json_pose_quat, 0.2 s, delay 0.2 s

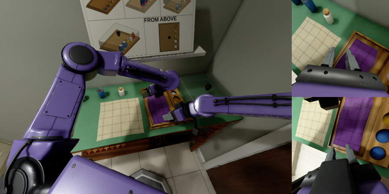R 434 10 87, 12 55 -82, 81 -53 -24, 36. L 535 159 87, 14 55 -82, 81 -54 -23, 36. Base. Head 19 50. Camera 123 25 583, 61 21 -77, 33 -95 0
{"right": {"position": [0.434, 0.010, 0.087], "rotation": [0.232, -0.856, -0.424, -0.186], "gripper": 0.036}, "left": {"position": [0.535, 0.159, 0.087], "rotation": [0.229, -0.857, -0.420, -0.192], "gripper": 0.036}, "base": [0.000, 0.000, 0.000], "head": [0.331, 0.874]}

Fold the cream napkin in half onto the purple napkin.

{"right": {"position": [0.421, 0.050, 0.088], "rotation": [0.233, -0.759, -0.584, -0.167]}, "left": {"position": [0.460, 0.225, 0.087], "rotation": [0.233, -0.759, -0.585, -0.166]}}
